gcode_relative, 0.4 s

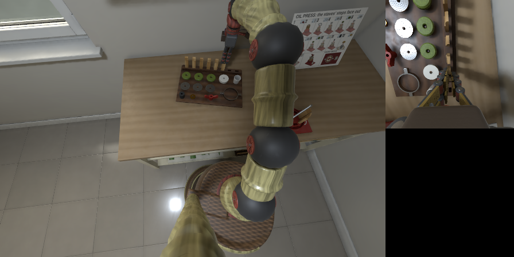R 752 180 108, 0 0 -100, 99 12 0, 6. Base. Camera 35 207 778, 35 8 -93, 23 -97 0

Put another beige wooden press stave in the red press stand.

G91 G1 X0.8 Y-0.1 Z7.7 A0.0 B0.0 C0.0 S0.0
